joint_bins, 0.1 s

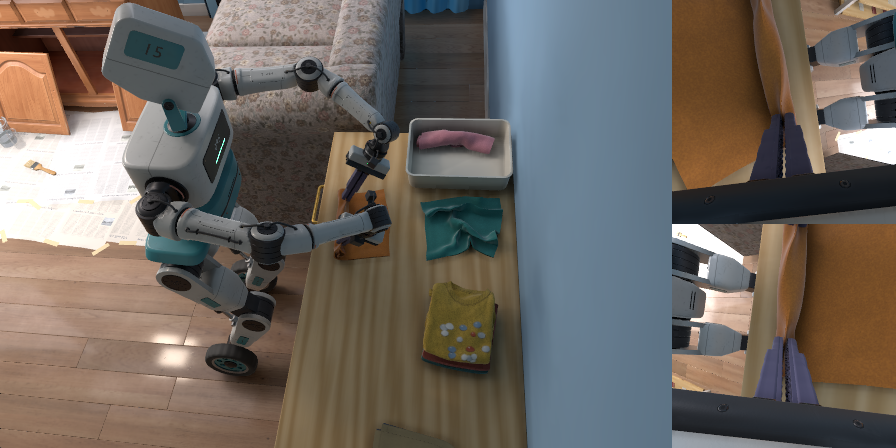R joints 90 15 -111 52 -46 90 -55, 475 -82 45, -49 28 -82, 86 0 -51, 5. L joints 89 18 -110 56 -47 89 -54, 466 92 42, -50 -28 -82, -86 0 52, 4. Torso joints 304. Base. Camera 768 -1082 1493, -18 58 -79, 98 14 -11

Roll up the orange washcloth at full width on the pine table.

130 128 127 131 124 122 128 9 130 129 127 132 123 122 129 10 128 128 128 128
